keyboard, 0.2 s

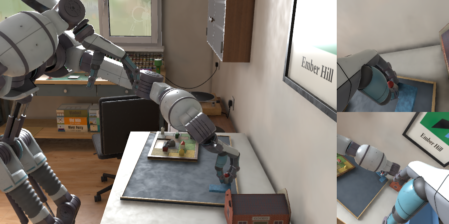R -178 267 1063, 1 100 1, 99 -1 10, 119, tips 21 -14 152, 30 130 154, 6 130 155. L 221 646 1136, 1 100 0, -82 1 -57, 11, tips 21 -42 153, 34 -72 155, 9 -74 154. Camera 716, 0 32 95, 100 -1 0

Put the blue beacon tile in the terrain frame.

L> a14 r27 w22 e9 x11 thumb 0 -2 -1
